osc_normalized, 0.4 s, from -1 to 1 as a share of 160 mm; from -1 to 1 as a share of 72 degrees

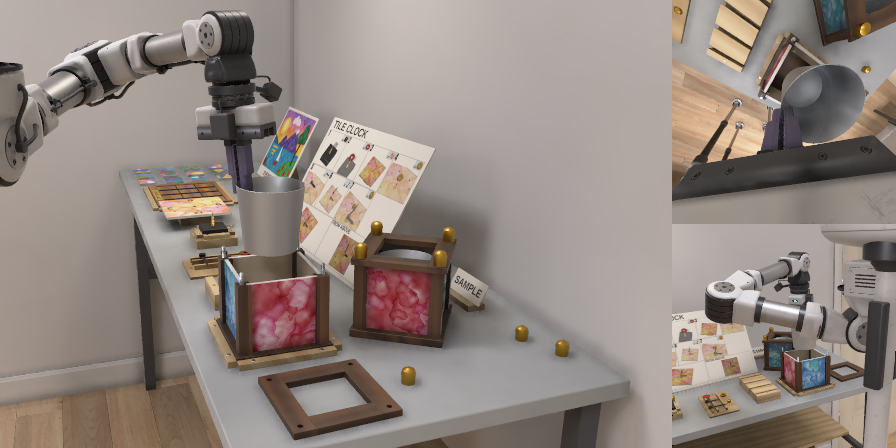R 562 -154 246, 4 -9 -100, 38 -92 10, 4. Base. Camera -59 -1013 504, 66 69 -29, 73 -69 1

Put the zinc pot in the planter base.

[0.006, -0.005, -0.282, -0.013, 0.002, -0.001, 0.93, 0.000, 0.000, 0.000]
